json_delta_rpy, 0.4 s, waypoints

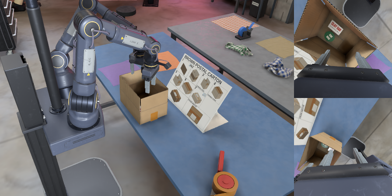R 400 -214 300, 0 0 -100, -80 -60 0, 66. L 461 10 231, 0 0 -100, -55 84 0, 83. Base. Camera -171 -1165 1083, 40 68 -61, 87 -50 1

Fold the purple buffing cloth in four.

{"right": {"position": {"x": 29.8, "y": 52.1, "z": -10.0}, "rotation": {"roll": -0.1, "pitch": -0.4, "yaw": -9.6}, "grip": 0.56}, "left": {"position": {"x": 11.2, "y": 39.7, "z": 0.0}, "rotation": {"roll": 0.4, "pitch": -0.2, "yaw": 15.5}, "grip": 0.70}, "base": {"forward": -0.1, "left": 0.6, "turn_left": 0.0}}
